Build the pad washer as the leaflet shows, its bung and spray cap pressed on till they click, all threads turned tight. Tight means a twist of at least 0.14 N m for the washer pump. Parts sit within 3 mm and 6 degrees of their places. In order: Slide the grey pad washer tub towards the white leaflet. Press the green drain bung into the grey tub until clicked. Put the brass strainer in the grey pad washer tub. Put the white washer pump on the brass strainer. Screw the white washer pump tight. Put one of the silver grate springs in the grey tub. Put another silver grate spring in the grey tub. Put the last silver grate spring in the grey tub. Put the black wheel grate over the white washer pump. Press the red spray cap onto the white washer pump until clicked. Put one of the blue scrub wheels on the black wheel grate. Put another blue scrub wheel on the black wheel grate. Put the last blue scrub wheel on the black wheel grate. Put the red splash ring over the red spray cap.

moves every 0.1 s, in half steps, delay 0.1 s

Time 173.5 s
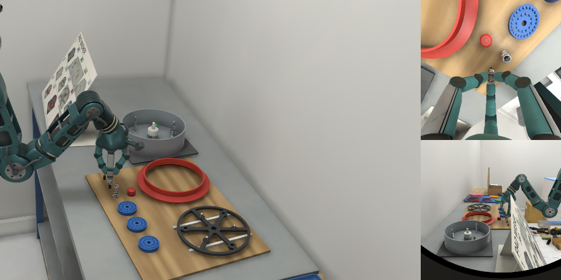C528 R455711579500600500419500441012t500485652i513507652m488507653e398700559

R512432505502498494500t500506497i491495496m509495495
R537444516505490484500
R564456528508482469500
R584464537510478457500i491495495
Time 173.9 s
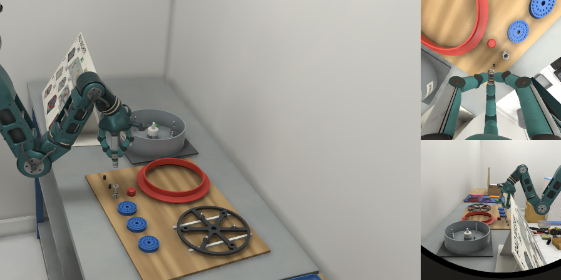C528 R461697582510599503423510437012t500486652i513507652m488507652e407697561

R591468545511474449500t500507496i490495494m510494494
R579470543511470445500t500508496i489494494m511493494
R556472539511472447500t500509496i488493493m513493493
R522484533508482471500t500510496i487493493m513492492
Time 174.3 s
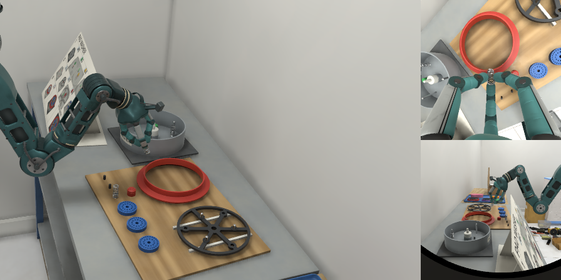C528 R480690591544589516446540426011t500486652i513507652m488507652e405698560

R496498530504492500500
R504514528497502520500t500508496i489494494m511493493
R523526525494508528500t500506497i491495495m509495495
R527524520493508524500
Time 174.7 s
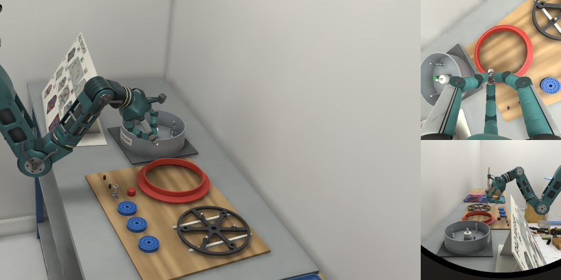C528 R482690598541589518448539424011t500486652i513507652m488507652e410695564

R519514513495508516500
R508506506
hold
hold
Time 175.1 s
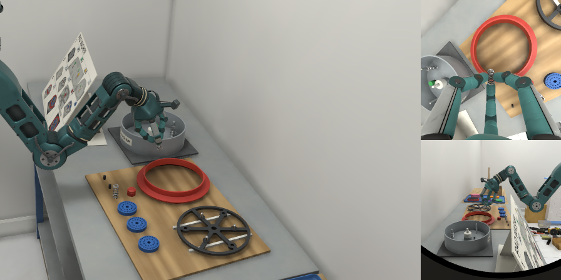C528 R486694600532594514441531426012t500486652i513507652m488507652e414693566

hold
R497500512498496502500
R493500524496492504500
R487498543496486506500
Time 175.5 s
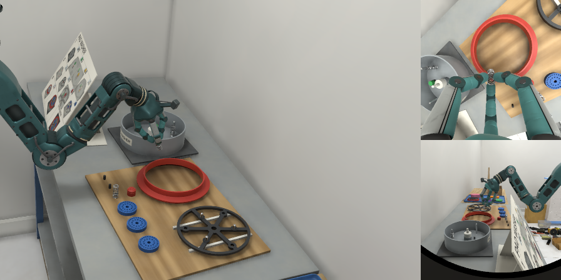C528 R485693602531594514442530424012t500486652i513507652m488507652e414692567

R481498559496482508500
R476496576495478510500
R473496586493476512500
R471494594493474510500
